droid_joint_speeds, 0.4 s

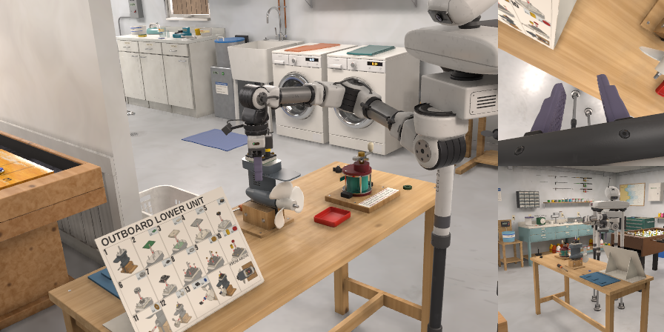R joints 81 102 -79 102 -76 98 40, 673 -229 300, 1 0 -100, -29 -96 -1, 40. Torso joints 660. Base. Camera 1051 1240 858, -22 -92 -33, -96 26 -7

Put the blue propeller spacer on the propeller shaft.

[-0.24, -0.15, -0.28, -0.88, -0.24, -0.11, -0.39, 0.63, 0.000, 0.000, 0.000, 0.000]
